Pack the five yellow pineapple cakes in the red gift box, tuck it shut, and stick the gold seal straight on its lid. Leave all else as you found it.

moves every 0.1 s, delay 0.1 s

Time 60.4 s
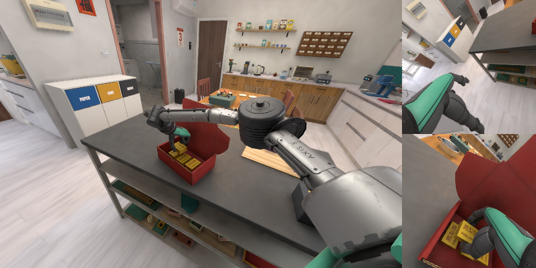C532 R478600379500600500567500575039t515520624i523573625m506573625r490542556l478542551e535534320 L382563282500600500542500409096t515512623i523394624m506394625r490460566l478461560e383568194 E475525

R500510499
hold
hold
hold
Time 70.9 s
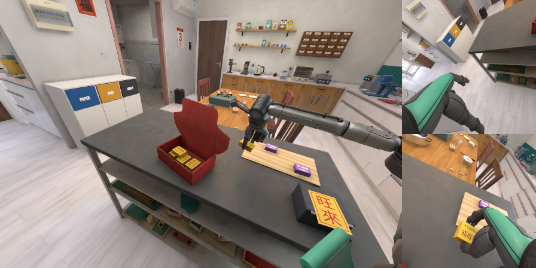C532 R552586370482598497566514574039t514519624i524572625m506574625r490543555l478542551e607535294 L382563282499600500542500409096t515512623i523394624m506394625r490460566l478461560e383568194 E475525

R463499454498499505500e501498499
R463500455498499505500e498498503
R462499462498499504500e493495509
R461499470e486491517
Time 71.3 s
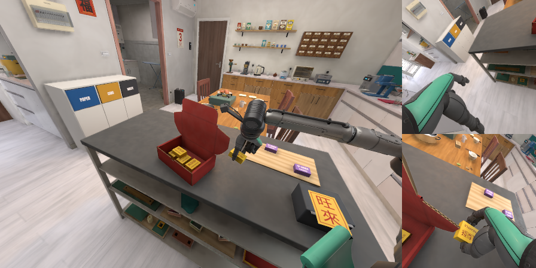C532 R539585353477597496564519574039t514519624i524572625m506574625r490543555l478542551e608535293 L382563282499600500542500409096t515512623i523394624m506394625r490460566l478461560e383568194 E475525

R461499481499499500500e477487524
R460499490500499498500e470484527
R460499502501499496500e461482531
R459498512501500494500
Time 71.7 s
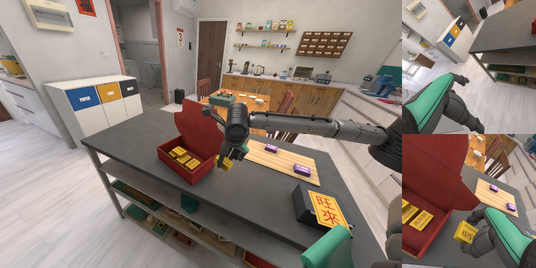C532 R522585342476597495563520575039t514519624i524572625m506574625r490543555l478542551e600530302 L382563282499600500542501409096t515512623i523394624m506394625r490460566l478461560e383568194 E475525

R459498524502500492500
R458499532502500490500
R458500539503500488500
R459500540503501489500e433494518
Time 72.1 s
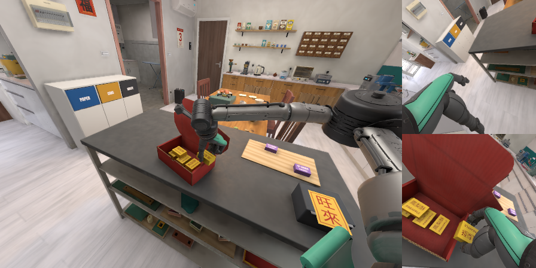C532 R506585351487599497565511575039t514519624i524572625m506574625r490543555l478542551e578524314 L382563282499600500542501409096t515512623i523394624m506394625r490460566l478461560e383568194 E475525

R468505535503501492500e448497510
R478509527502500496500
R491508516
hold
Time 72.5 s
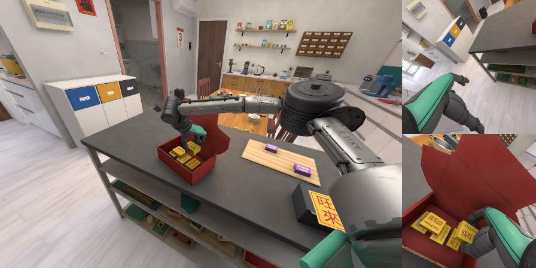C532 R493587365500600499566501575039t514519624i524572625m506574625r490543555l478542551e557523320 L382563282499600500542500409096t515512623i523394624m506394625r490460566l478461560e383568194 E475525

hold
R501499500
R500501500
R500509500500502500500
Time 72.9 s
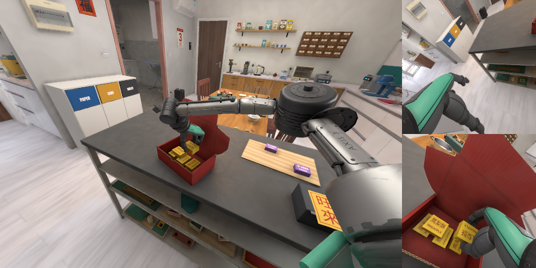C532 R492588366499600500566501575039t514519624i524572625m506574625r490543555l478542551e555524320 L382563282499600500542501409096t515512623i523394624m506394625r490460566l478461560e383568194 E475525

R500518500500503500500
R500527500500503500500
R500531500
R500529500500501500500
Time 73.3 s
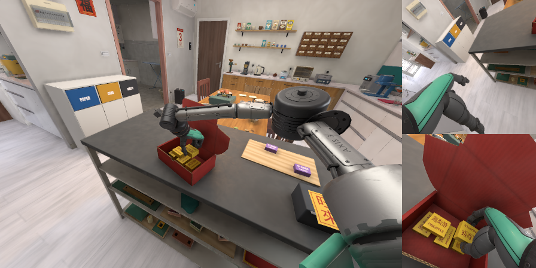C532 R492594367499600500569501573039t514519624i524572625m506574625r490543555l478542551e554527321 L382563282499600500542500409096t515512623i523394624m506394625r490460566l478461560e383568194 E475525

R500523500e495507501
R500515500
R500508499t502511498i498492498
R501504499
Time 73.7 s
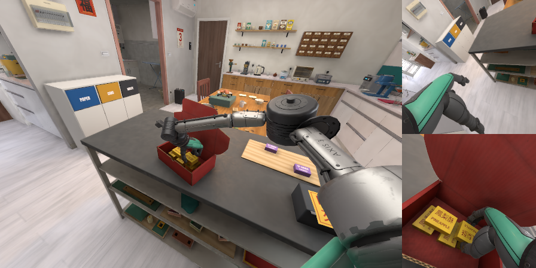C532 R492604367499600500569501572039t514519624i524572625m506574625r490543555l478542551e552531321 L382563282499600500542500409096t515512623i523394624m506394625r490460566l478461560e383568194 E475525

hold
R500500500
hold
Rt501508498i500494499m500498499
Rt500503500i500498500m500499500
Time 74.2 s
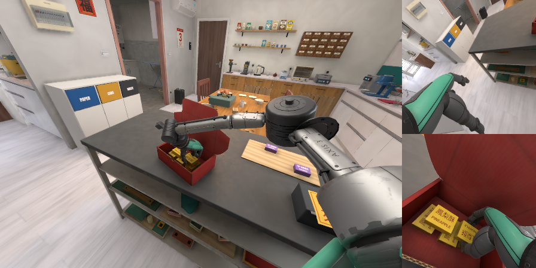C532 R492606367499600500569501572039t515519624i523572625m506574625r490543555l478542551e552532321 L382563282499600500542500409096t515512623i523394624m506394625r490460566l478461560e383568194 E475525

Rt500499500i500501500m500501500
Rt500499500i500501500m500502500
Rt500499500i500502500m500502500
Rt500498500i500502500m500503500
Rt500495500i500506500m500505500r500499501l500499501
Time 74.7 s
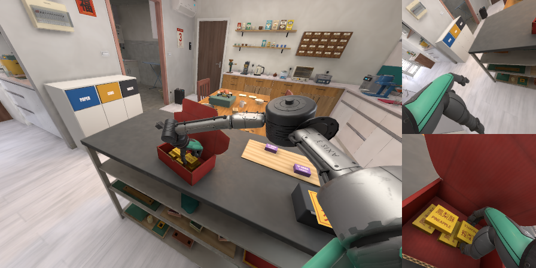C532 R492606367499600500569501572043t514517624i523574625m506576625r490543555l478542551e552532321 L382563282499600500542500409096t515512623i523394624m506394625r490460566l478461560e383568194 E475525

Rm500505500r500499502l501497503
Rt501497500r500498506l501497504
Rr500499504l500499504
Rr500499506l500500503
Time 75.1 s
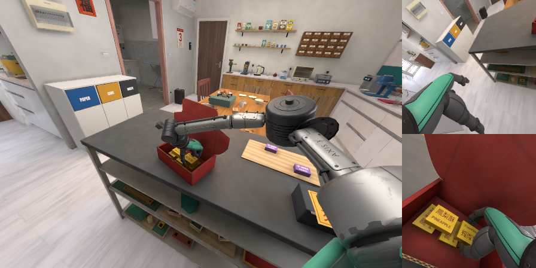C532 R492606367499600500569501572053t514513624i523580625m506581625r490542558l478540553e552532321 L382563282499600500542500409096t515512623i523394624m506394625r490460566l478461560e383568194 E475525

R500499500r500499505
R500497500r500499505l501500502
R500486500r500500502
R500474499r500500501l500500502
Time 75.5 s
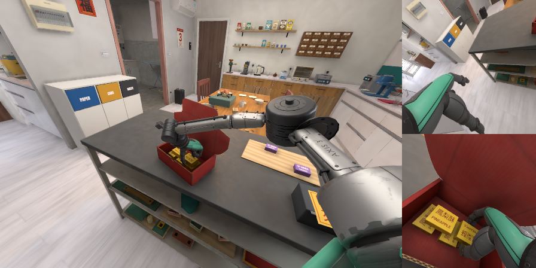C532 R492605367499600500569501572054t515512624i523580625m506581625r490540565l478540556e552531321 L382563282499600500542500409096t515512623i523394624m506394625r490460566l478461560e383568194 E475525

R499462497501498499500l500500502
R497456495502496499500
R494457491504492499500e506479496
R491461487505489499500e507478495
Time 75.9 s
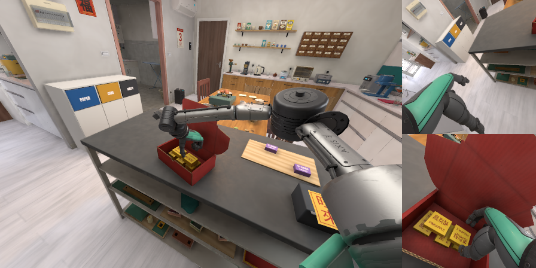C532 R491592366500600501567499574054t515512624i523580625m506581625r490540566l478540559e554526320 L382563282499600500542500409096t515512623i523394624m506394625r490460566l478461560e383568194 E475525

R489467483507485499500
R487469481508483499500
R487472480509481499500
R487472481509481499500
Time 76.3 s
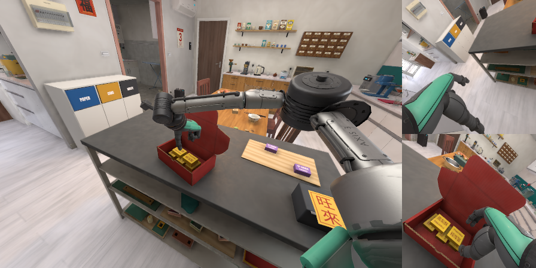C532 R487577360500599511551491585054t515512624i523580625m506581625r490540566l478540559e557518318 L382563282500600500542500409096t515512623i523394624m506394625r490460566l478461560e383568194 E475525

R487472481508481499500
R487472480508482498500e508484493
R487472480508482498500e508485493
R488474481508483499500e508487493
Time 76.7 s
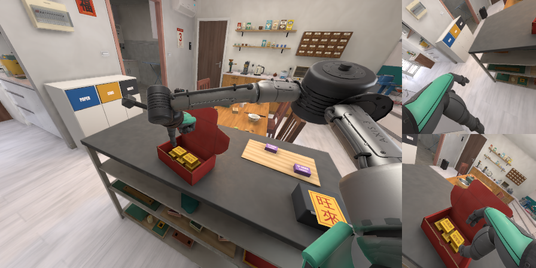C532 R482567353498598521530481593054t515512624i523580625m506581625r490540566l478540559e561513316 L382563282500600500542500409096t515512623i523394624m506394625r490460566l478461560e383568194 E475525

R491479485506486500500
R494486490505490499500
R497493495
R499497499
